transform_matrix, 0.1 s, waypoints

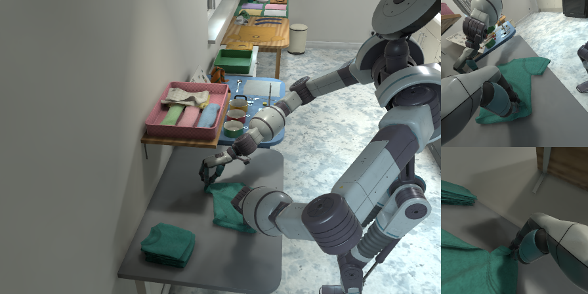R 736 -55 781, 30 21 -93, 91 23 35, 0, tips 18 50 153, 30 60 154, 4 60 154. L 521 169 776, 0 -1 -100, -11 99 -1, 0, tips 22 -46 154, 30 -63 155, 6 -59 154. Base. Camera 456 1285 1892, 13 -82 -56, -99 -15 -1
right matrix: -0.289 0.909 0.302 0.736 0.949 0.231 0.213 -0.055 0.124 0.348 -0.929 0.781; gripper: 0.000; thumb: 0.018 0.050 0.153; index: 0.030 0.060 0.154; middle: 0.004 0.060 0.154
left matrix: -0.994 -0.111 0.003 0.521 -0.111 0.994 -0.014 0.169 -0.002 -0.015 -1.000 0.776; gripper: 0.000; thumb: 0.022 -0.046 0.154; index: 0.030 -0.063 0.155; middle: 0.006 -0.059 0.154
base: 0.000 0.000 0.000

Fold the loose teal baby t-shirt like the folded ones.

right thumb: 0.025 0.082 0.139; index: 0.028 0.039 0.144; middle: 0.006 0.051 0.149
left matrix: -0.994 -0.112 0.001 0.521 -0.112 0.994 -0.003 0.181 -0.001 -0.003 -1.000 0.796; thumb: 0.026 -0.082 0.139; index: 0.028 -0.039 0.144; middle: 0.007 -0.050 0.149
